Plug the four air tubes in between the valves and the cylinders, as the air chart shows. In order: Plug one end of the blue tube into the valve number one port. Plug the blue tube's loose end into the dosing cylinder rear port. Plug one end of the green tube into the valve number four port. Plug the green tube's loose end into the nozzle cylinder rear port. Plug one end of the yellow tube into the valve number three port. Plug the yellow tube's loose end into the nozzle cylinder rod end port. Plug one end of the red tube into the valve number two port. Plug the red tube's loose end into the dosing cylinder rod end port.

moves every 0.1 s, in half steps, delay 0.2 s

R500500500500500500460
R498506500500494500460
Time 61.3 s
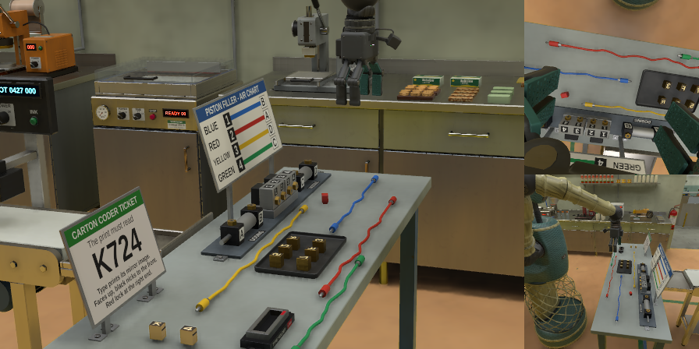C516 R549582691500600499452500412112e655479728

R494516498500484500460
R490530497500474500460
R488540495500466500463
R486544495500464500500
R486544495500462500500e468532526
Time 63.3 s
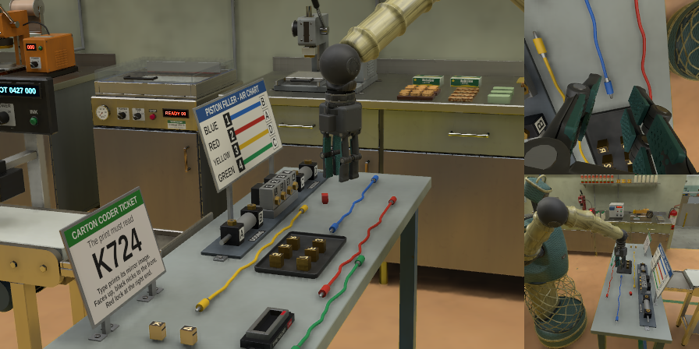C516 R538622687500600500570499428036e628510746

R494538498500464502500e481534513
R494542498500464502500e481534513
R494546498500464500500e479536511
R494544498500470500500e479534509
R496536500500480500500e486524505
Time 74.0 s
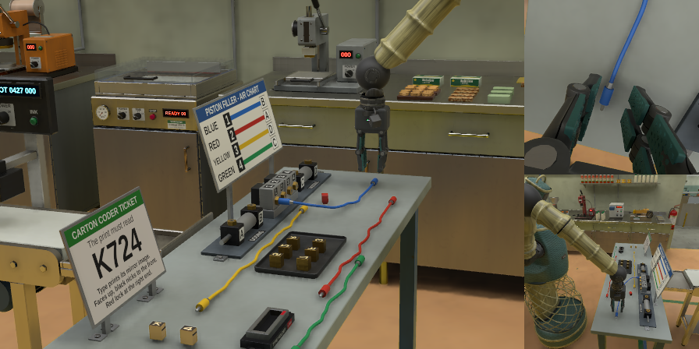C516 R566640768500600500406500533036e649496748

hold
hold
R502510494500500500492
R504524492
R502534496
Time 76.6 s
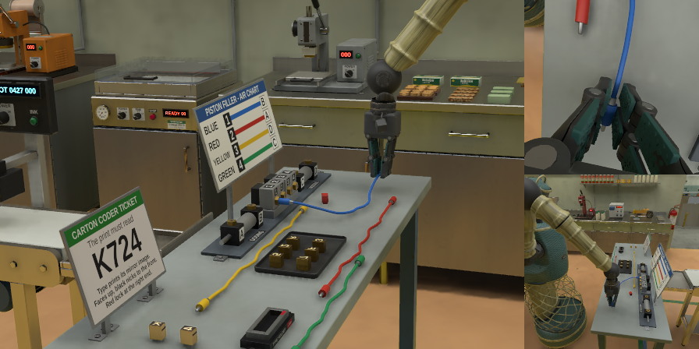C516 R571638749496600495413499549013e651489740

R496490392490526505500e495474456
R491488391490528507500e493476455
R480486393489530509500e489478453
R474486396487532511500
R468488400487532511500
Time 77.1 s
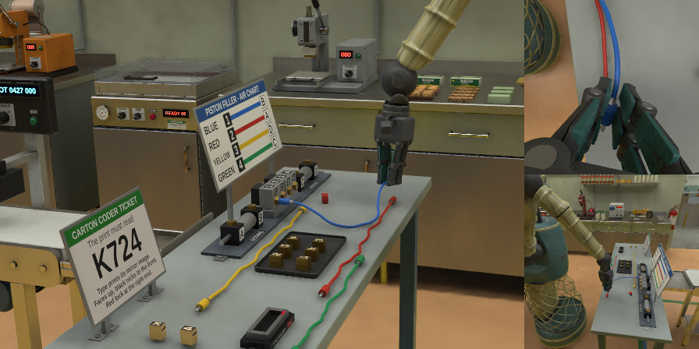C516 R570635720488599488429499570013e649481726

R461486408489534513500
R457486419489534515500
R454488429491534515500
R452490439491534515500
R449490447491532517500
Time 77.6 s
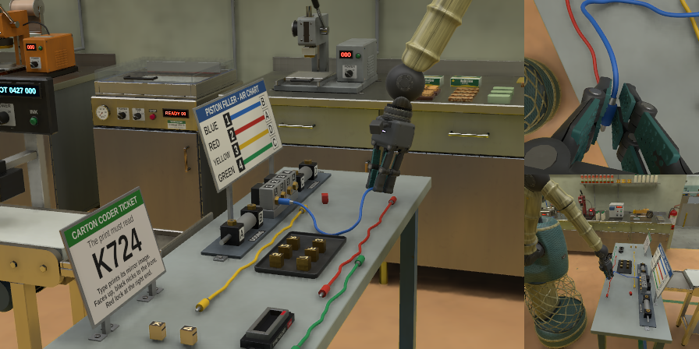C516 R560632696472595486455500589013e643476710

R447488453493532520500
R446490461495534520500
R446490467497532520500
R446492473497532520500
R445492479497532520500e473506456
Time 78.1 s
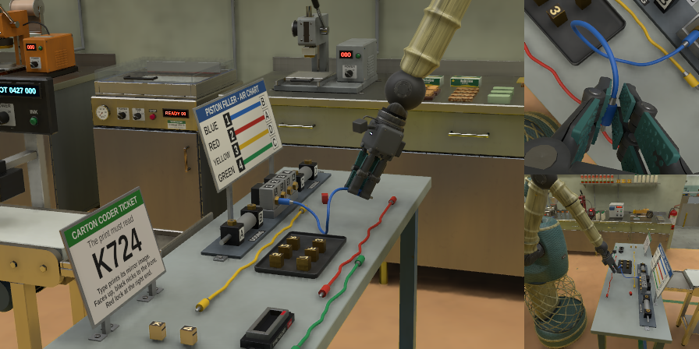C516 R546629684453588493485500599013e636475695

R447492483499532522500e472510468
R449494487503532522500e469514476
R449494489503532520500e467518486
R446494491503530520500e464524498
R446494497505530522500e461530512
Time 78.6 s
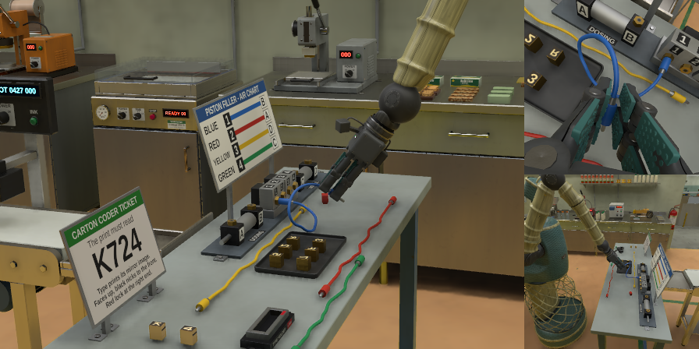C516 R531627679438577510516500599013e628478685

R450496499507530522500e458532505
R450494499509530523500e454536505
R450494499511530523500e449544517
R452496501511530523500e447548517
R452498505511528523500e446550505
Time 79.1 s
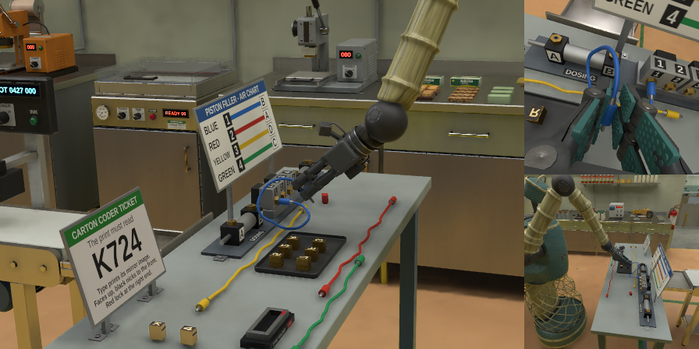C516 R517625679430562535544500590013e616488687

R454496503513528521500e443556509
R456496503515528521500e441566518
R455498507517528521500e441572520
R457500507519526521500e439580518
R459498508519526519500e441584516
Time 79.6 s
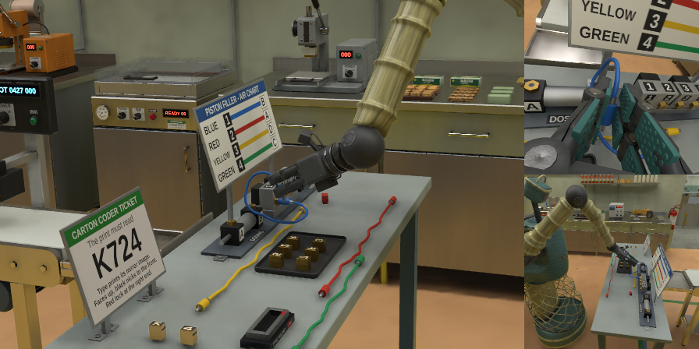C516 R504625681433543560567500574013e600504691

R461498508521526519500e443586511
R461500510523526517500e446582493
R465502512523526517500e449582485
R469502510523524517500e455574475
R475504511523522515500e462560460
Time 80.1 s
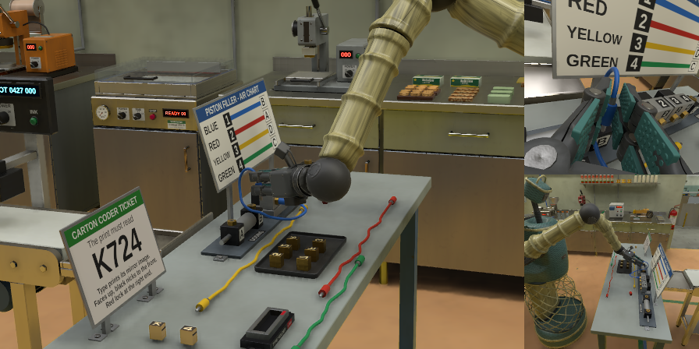C516 R494625684447519582584500554013e586526693

R483504509521520511500
R490502505516514507500
hold
hold
R502500500
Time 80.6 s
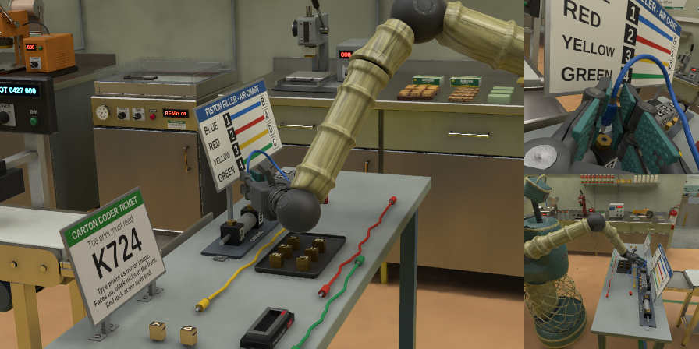C516 R490626686459501591591500541013e579537684

hold
hold
hold
R504506504
R506514506
R506520506
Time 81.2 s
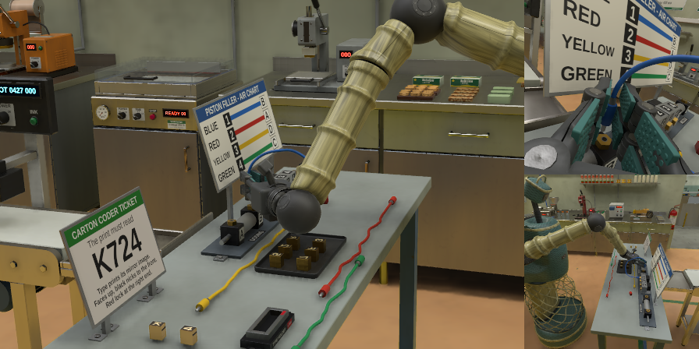C516 R490626686459501591591500541013e579538685

R504520504
R502516502
R500512500
hold
R500502500500500500500
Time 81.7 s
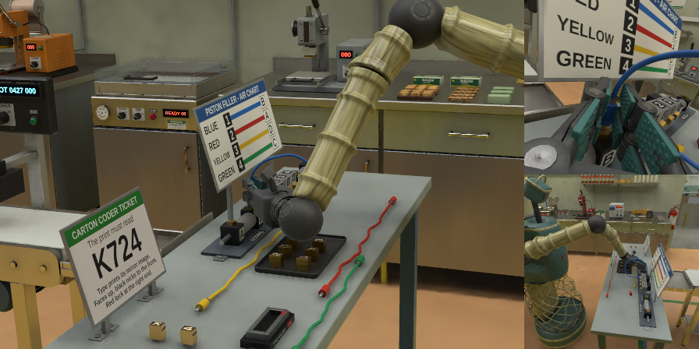C516 R491631687459501591591500541013e578541685

hold
hold
R500508500
R500516500
R500520500
R500520500
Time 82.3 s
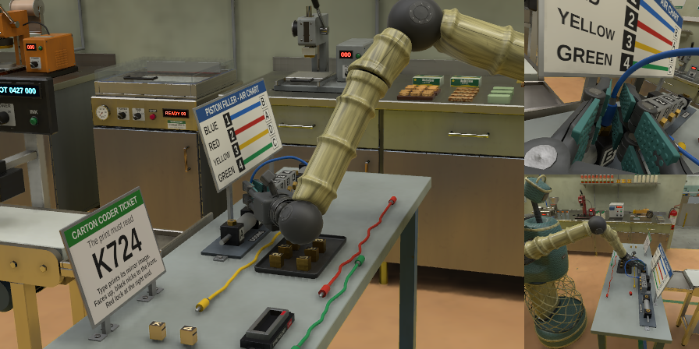C516 R491633687459500591591500541013e577542685

R500522500
R500520500
R500510500
R500502500
R500498500
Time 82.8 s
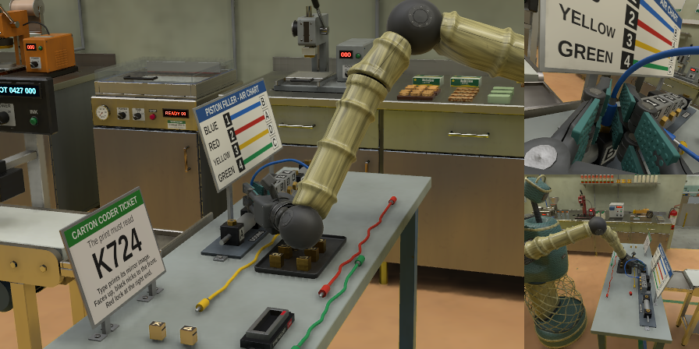C516 R491633687459499591591500541013e577543685

hold
hold
hold
R500500500500500500515
hold
hold
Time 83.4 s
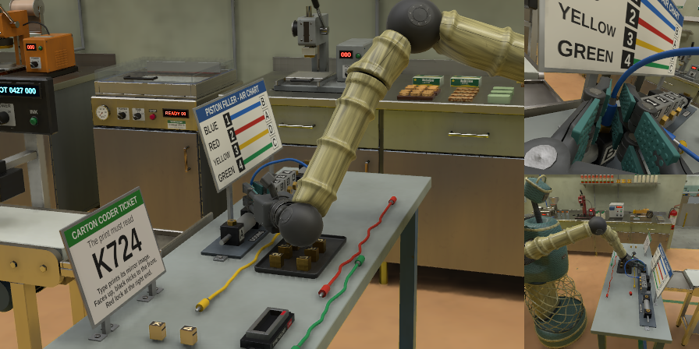C516 R491633687459501591591500541013e577542685

hold
R502498498
R507496486496496498500
R512496473490490495500
R514494467484484493500
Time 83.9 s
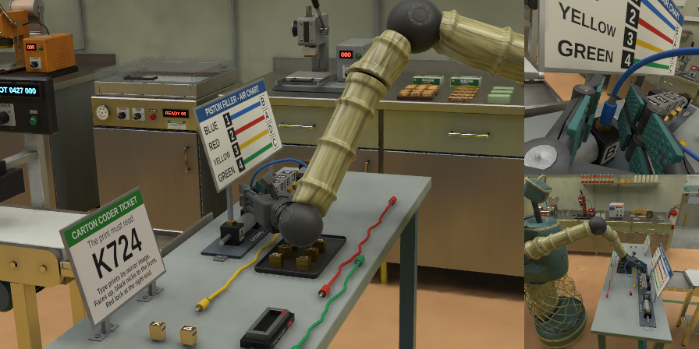C516 R491633687458501591591500542028e578541686

R516494469479478489500
R516492473477476485500
R518490473477474485500
R522484469479474485500e539446546
R528476464479474483500
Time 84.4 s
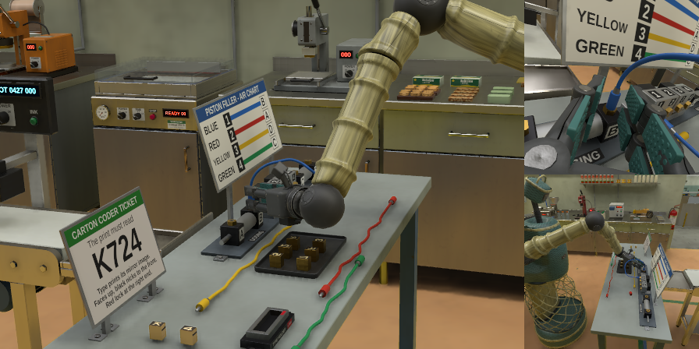C516 R495631678444521580582500558028e584530695

R543462454481472481500
R555454447481472481500
R557458445483472481500
R553468449485472479500
R545482459485472479500
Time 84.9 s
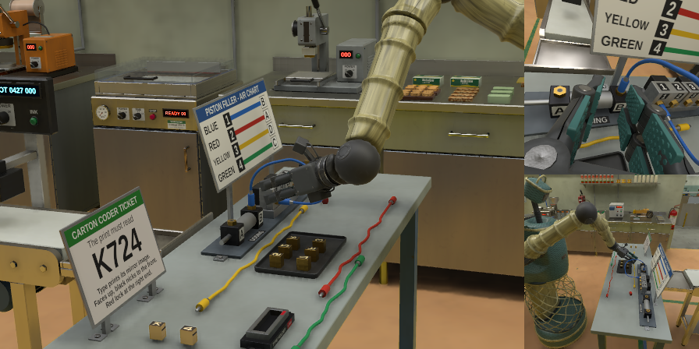C516 R507622666431545557564500577028e598514709

R536494466487470479500e539480546
R532500470489470477500
R528504470489470477500
R524506473491470477500
R523508477493470478500
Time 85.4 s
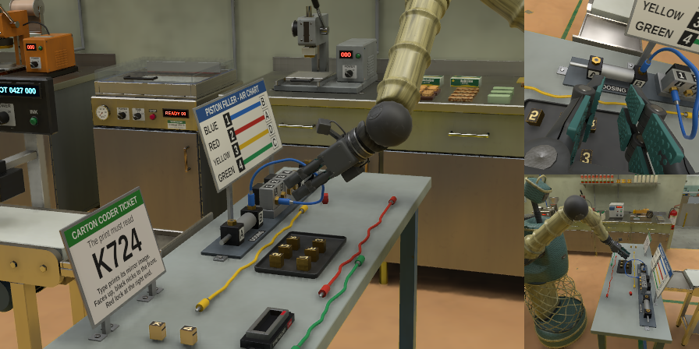C516 R518618655430564531540500591028e608509721

R524510475493470480500
R522510475495470480508
R519512479497468478500
R519512479497468478500
R519512479497468480500
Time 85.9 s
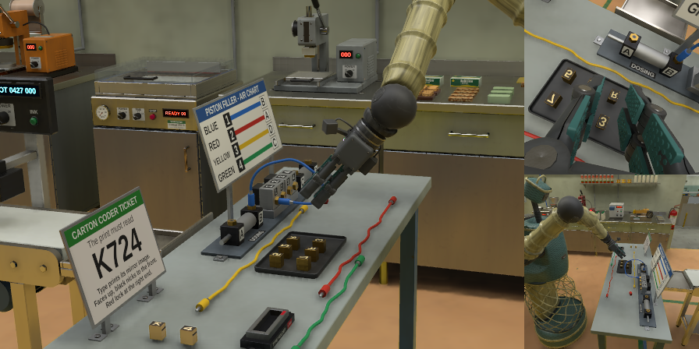C516 R524621648438578508513499599037e613509729

R519512479499468480500
R519514481501468480500
R519514481503468480500
R517514481505468482500
R517512481505468482500
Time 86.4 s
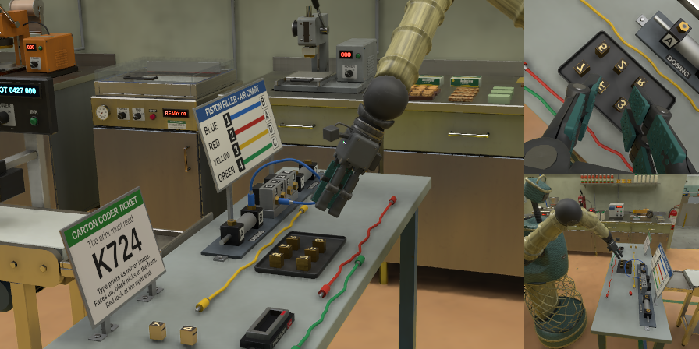C516 R530624643455589491482500598036e614513734

R517514483505468482500
R515514485507466484500
R515514483509466485500
R515512483509466487500
R515512485509466487500
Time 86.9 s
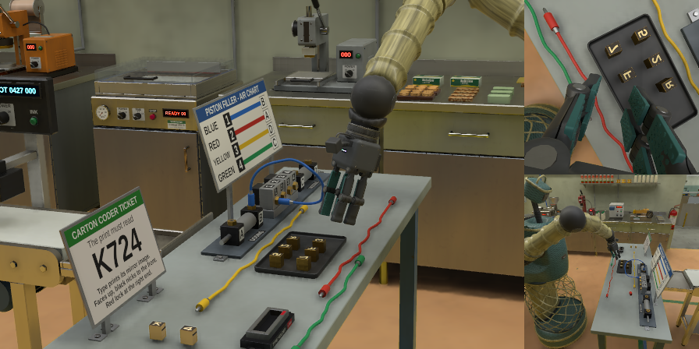C516 R535628638474595485452500588036e609521736

R515512487511468487500
R513512487511468489500
R513512487511466489500
R513514489511466491500
R511516489513466491500
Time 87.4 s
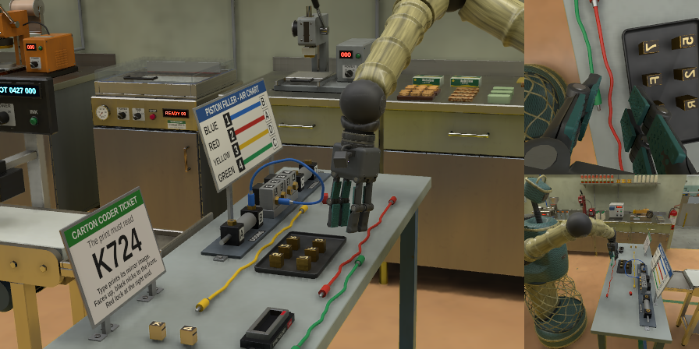C516 R539631634490599489426500568036e603528734

R511520491512466493500
R509524490512468495500
R506528494510474495500
R502526496506482496500
R502516498504490498500
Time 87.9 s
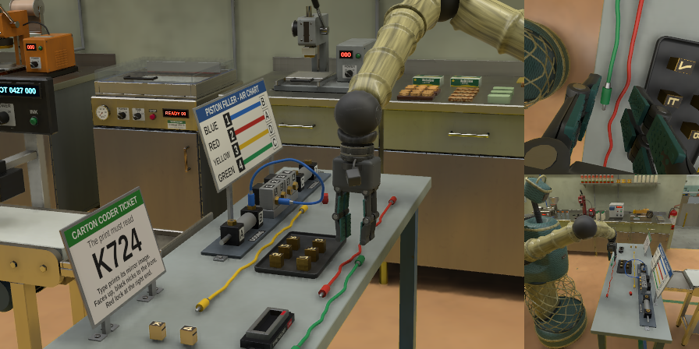C516 R541637631499600498409500541036e596532728

hold
hold
R500500500
R500502500500500502484
R504510498502500508500
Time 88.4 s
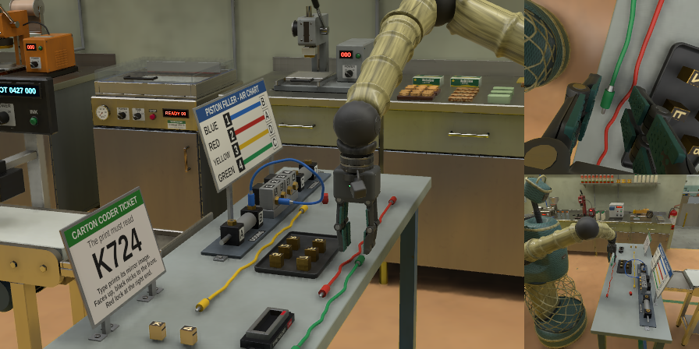C516 R542640631501600500406500535036e595533726

R508518496503500512500
R504528496503500510500
R500534498502500506500
R498530500
R500518500
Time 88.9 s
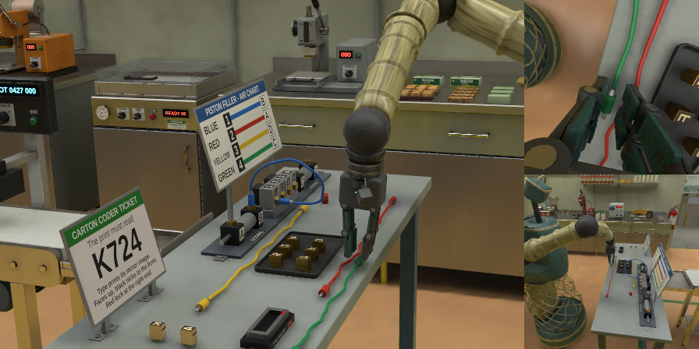C516 R543645630493600502407493535020e594532724

R500508500
hold
hold
hold
hold
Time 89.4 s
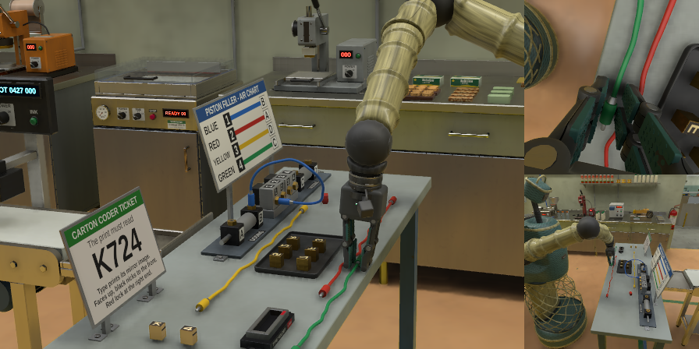C516 R543648631493600502407492535020e594533724

hold
hold
hold
hold
R500500500500500500480
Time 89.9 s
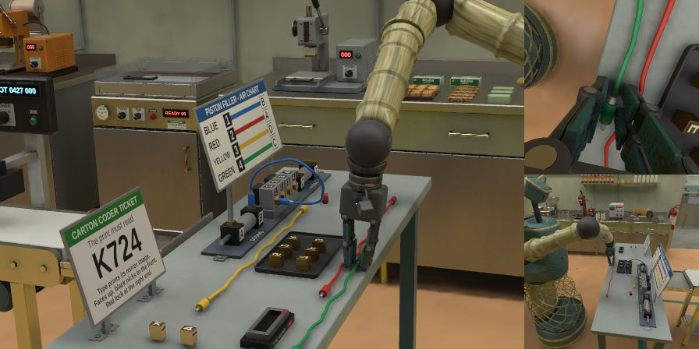C516 R543648631493600502407492535020e594533724

hold
hold
hold
R500496500
R500480500500496500500
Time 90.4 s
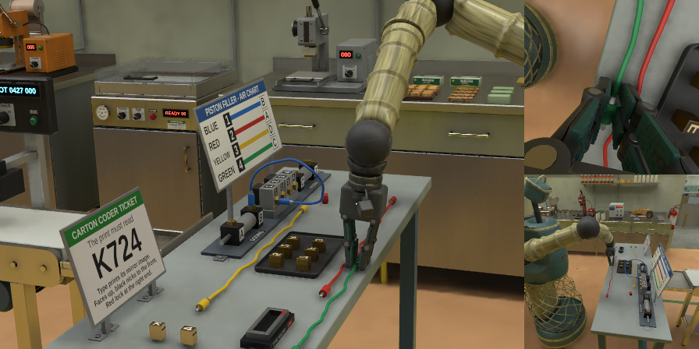C516 R543648631493600502407492535013e594533724

R502462506500488500500
R503454522500476498500
R503456542500468498500
R504464564500464498500
R505468580500462498500
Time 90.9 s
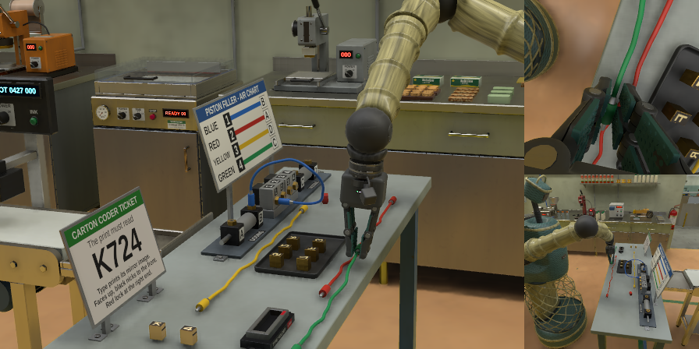C516 R543640634493600501403493522013e599531731

R505474590500462498500
R504480600502462496500
R504484604502462496500
R504486606502462498500
R502490608502462498500
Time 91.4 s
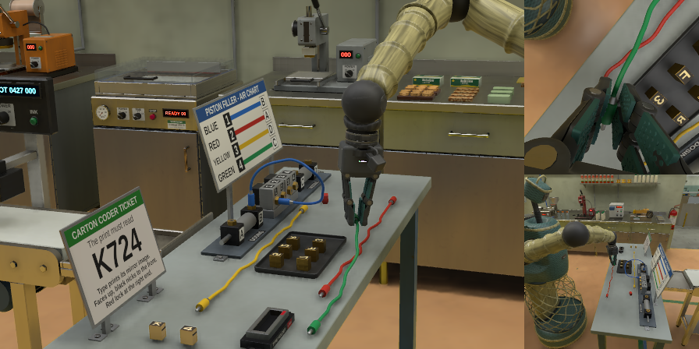C516 R544633658495600499401495486013e615534753

R502496608502462498500
R498500604502462498500
R496504604502462498500
R494506602504462498500
R492510598504462498500
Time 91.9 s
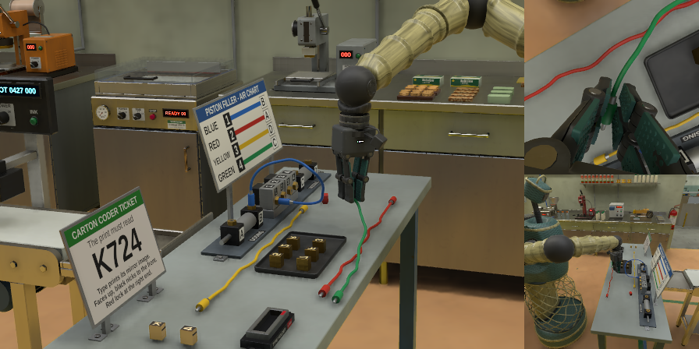C516 R544631688497600498413496451013e632542770

R488512593502462498500
R485516589502462498500
R481516585504462500500
R473516579504462500500
R464516568504462498500
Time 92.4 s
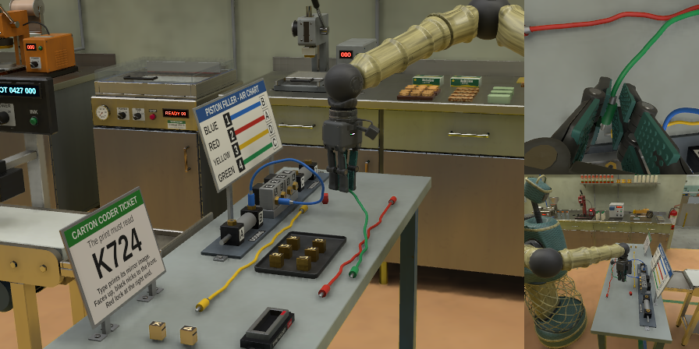C516 R541635715499600498436498423013e641549779

R459516556504466500500
R460512536502474500500
R469506520502482500500
R484500507
hold
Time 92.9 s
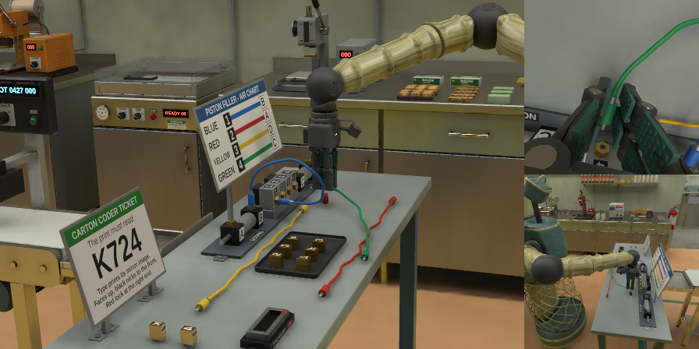C516 R531639731501600499462500407013e638554778

R500498498
hold
hold
hold
hold
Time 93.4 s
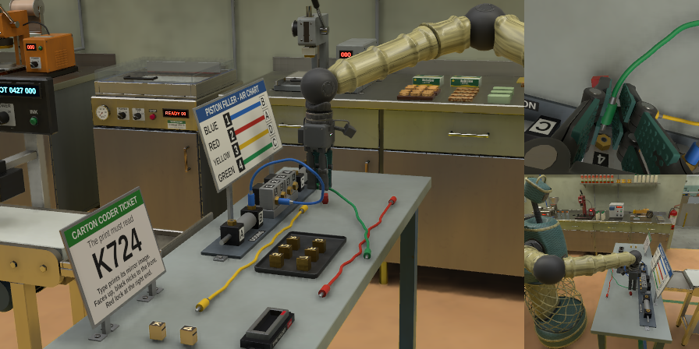C516 R530639731500600500464500407013e637554778

R498500498
hold
R500498498
hold
hold
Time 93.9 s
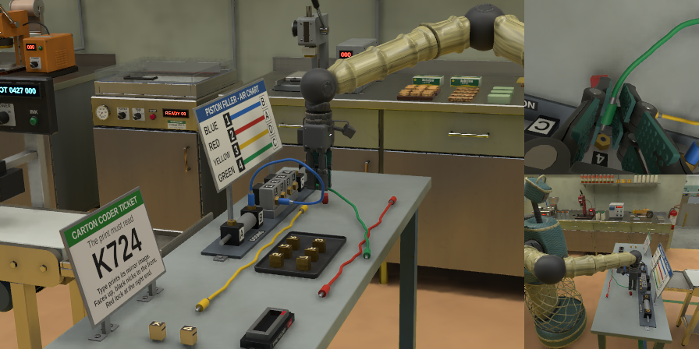C516 R530639731500600500464500407013e637554778

R498500500
R492500500
R484500497
R480500499
R480500501
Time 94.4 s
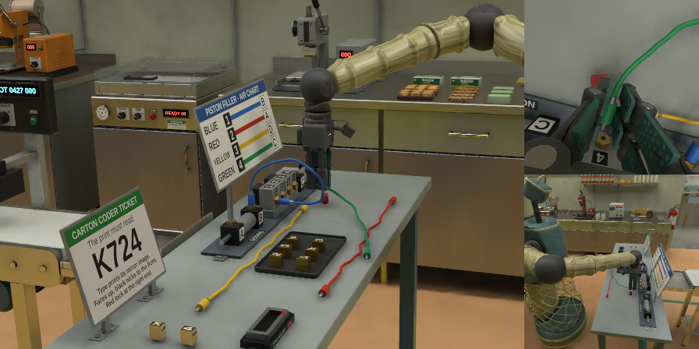C516 R529639731500600500464500407013e636554777

R486498503
R492498504
R494498502
hold
hold
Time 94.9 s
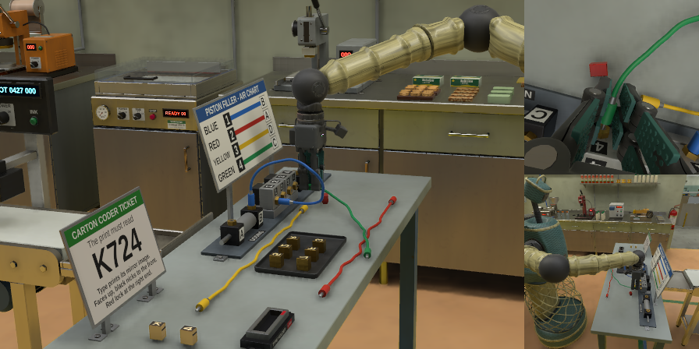C516 R525640731501600500464500407013e633555776

hold
hold
R492496502
R486496505
R486496505
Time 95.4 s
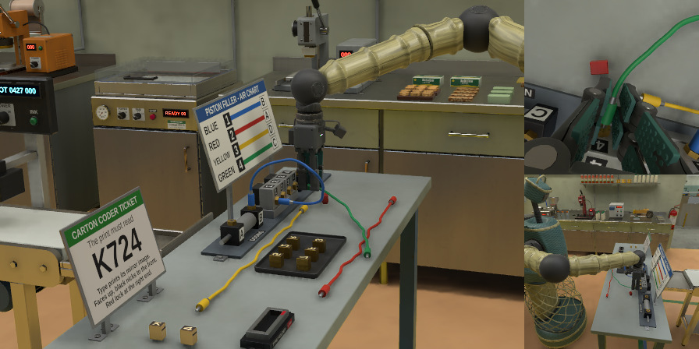C516 R525640732501600500464500407013e633555776

R488496503
R490498503
hold
R496498502
R502498498
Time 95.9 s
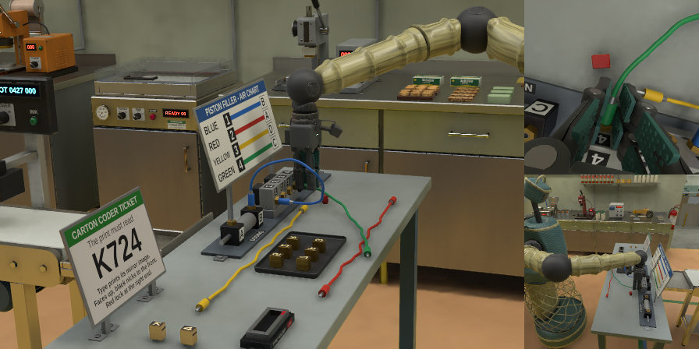C516 R523640732502600500464500407013e631555775

R504498498
hold
hold
R500498498
hold
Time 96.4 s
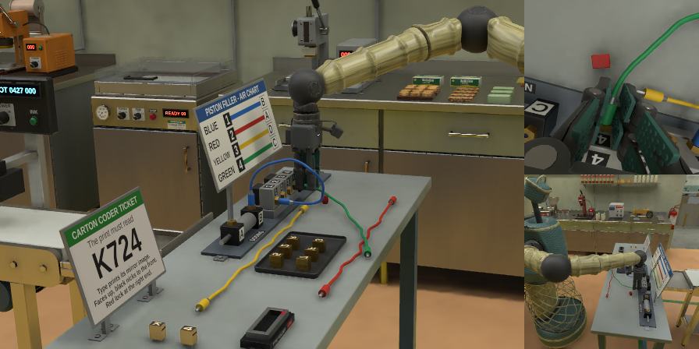C516 R523640732500600500464500407013e632555775

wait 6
R500500500500500500515
hold
hold
hold
R500494498
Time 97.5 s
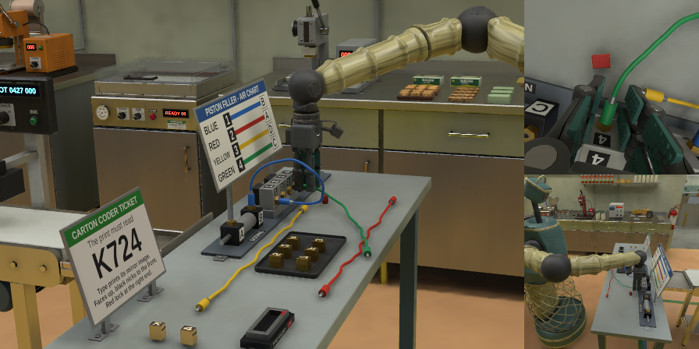C516 R523640732500600500464500407028e632555775

R502474496
R509454490500502500500
R522444467500510500500
R536448442500520500500
R545464423500528500500
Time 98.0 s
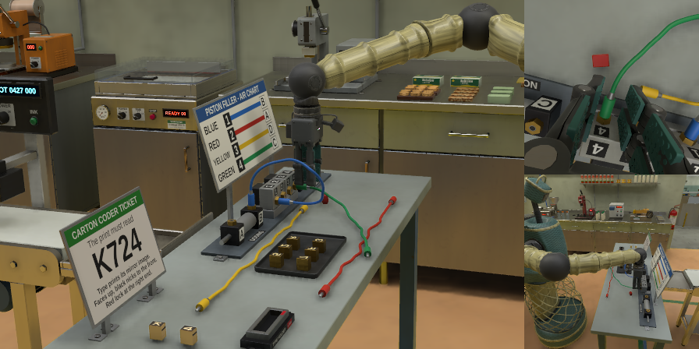C516 R525633731500600500462500407028e634551775

R549484411500532500500
R552496405500532500500
R550500405498534498500
R546504403498534498500
R540504400498536500500
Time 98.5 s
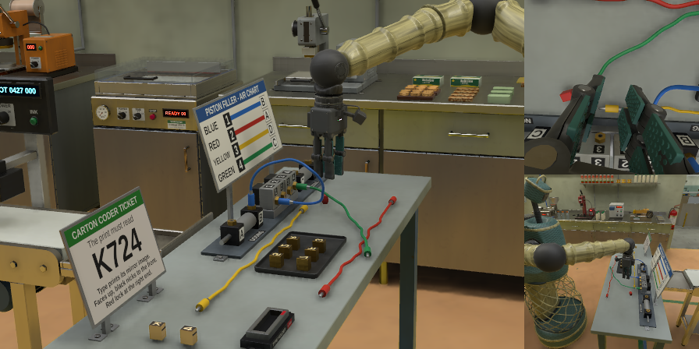C516 R537626708499600501438500421028e635541772

R532506396498536500500
R524508395498536500500
R514510395498536498500
R508514394498536498500
R504518392498532500500
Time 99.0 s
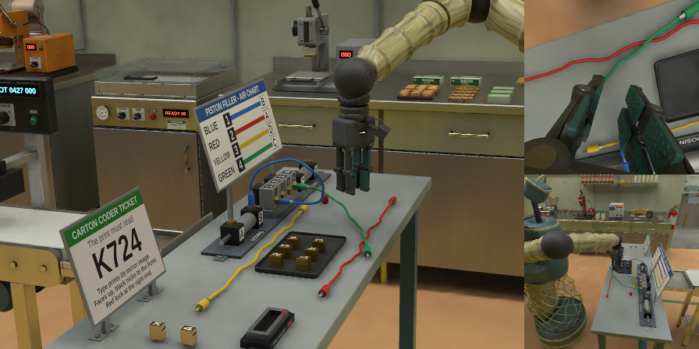C516 R547628680500600501415500447028e624533761

R504524398500528500500
R507532414500526500500
R506538434498522500508
R504536462498516500500
R501530484498520502500
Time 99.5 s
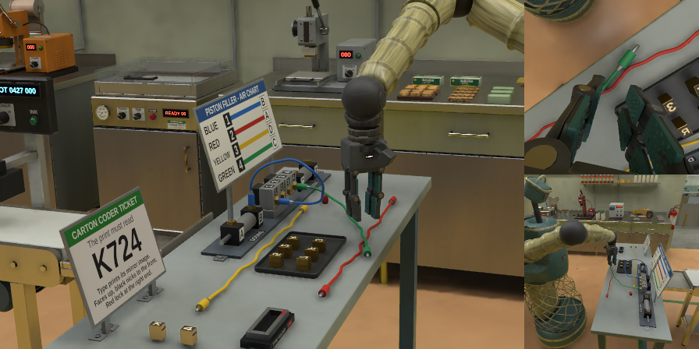C516 R548635653501600501404501473028e609531744

R500516496498548502500
R502504500498576500500
R500498500500594500500
R500498500500604500500
R500498500498606502500
